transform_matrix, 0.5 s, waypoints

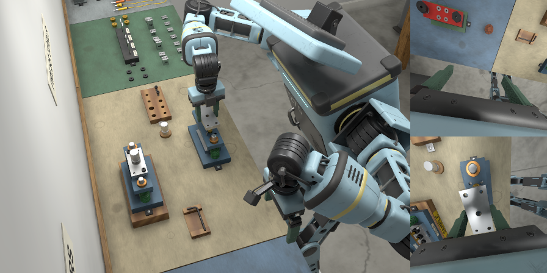R 382 -144 1044, 1 0 -100, -100 -6 -1, 50. L 376 397 1204, 0 0 -100, 0 -100 0, 110. Base. Camera 679 897 2060, -18 -67 -72, -95 30 -4
right matrix: 0.058 -0.998 0.006 0.382 -0.998 -0.058 -0.001 -0.144 0.001 -0.006 -1.000 1.044; gripper: 0.050
left matrix: 1.000 0.001 -0.002 0.376 0.001 -1.000 -0.002 0.397 -0.002 0.002 -1.000 1.204; gripper: 0.110
base: 0.000 0.000 0.000

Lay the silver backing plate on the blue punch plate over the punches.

right matrix: -0.008 -1.000 0.004 0.379 -1.000 0.008 -0.006 -0.157 0.006 -0.004 -1.000 1.027; gripper: 0.040
left matrix: 1.000 0.001 -0.002 0.376 0.001 -1.000 -0.002 0.398 -0.002 0.002 -1.000 1.204
